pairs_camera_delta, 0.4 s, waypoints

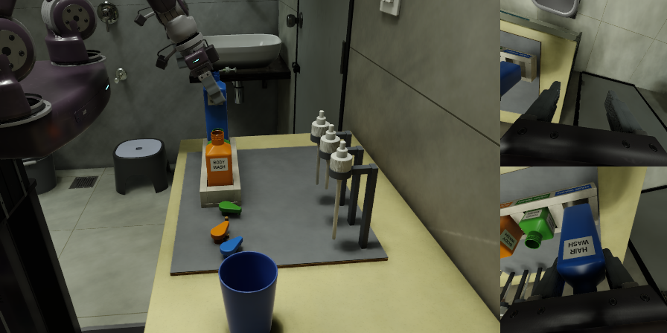R -80 -182 993, 44 78 45, -7 -47 88, 60. L -197 -312 1151, 16 86 49, -17 -46 87, 73. Base. Camera 1420, -2 -88 -47

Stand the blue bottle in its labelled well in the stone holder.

R: position x=+2 y=+3 z=+1 grip=-6 | L: position x=+0 y=+0 z=-1 rotation rx=-0.2 ry=+0.1 rz=+0.1 | base forward=+0 left=+0 turn_left=+0.0
